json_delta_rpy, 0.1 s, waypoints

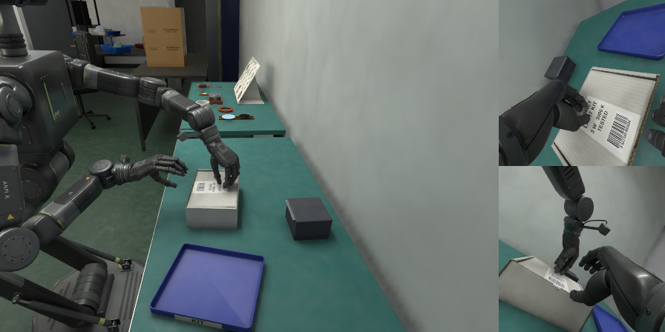R 414 -154 131, 83 -12 -54, 54 -8 84, 54, tips 15 13 125, 21 81 126, 4 81 126, -12 79 122, -27 84 110. L 556 -154 98, -2 1 -100, -68 73 2, 12, tips 15 -34 125, 21 -63 126, 4 -61 126, -13 -59 122, -28 -61 109. Base. Camera 464 -977 616, 19 86 -48, 98 -20 3

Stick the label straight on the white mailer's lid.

{"right": {"position": {"x": -6.3, "y": -39.0, "z": 8.9}, "rotation": {"roll": 0.0, "pitch": 0.1, "yaw": 0.5}, "grip": 0.88, "thumb": {"thumb_x": 0.0, "thumb_y": -18.0, "thumb_z": 0.0}, "index": {"index_x": 0.0, "index_y": 17.0, "index_z": 0.0}, "middle": {"middle_x": 0.0, "middle_y": 19.0, "middle_z": 0.0}, "ring": {"ring_x": 0.0, "ring_y": 18.0, "ring_z": 0.0}, "little": {"little_x": 0.0, "little_y": 15.0, "little_z": -5.0}}, "left": {"position": {"x": -1.7, "y": 0.2, "z": -5.4}, "rotation": {"roll": 0.2, "pitch": 0.2, "yaw": -0.3}, "grip": 0.11, "thumb": {"thumb_x": 0.1, "thumb_y": -0.1, "thumb_z": 0.0}, "index": {"index_x": 0.0, "index_y": 3.4, "index_z": -1.4}, "middle": {"middle_x": 0.0, "middle_y": 1.9, "middle_z": -1.3}, "ring": {"ring_x": 0.0, "ring_y": 0.1, "ring_z": 0.0}}, "base": {"forward": 0.3, "left": 0.0, "turn_left": 0.0}}
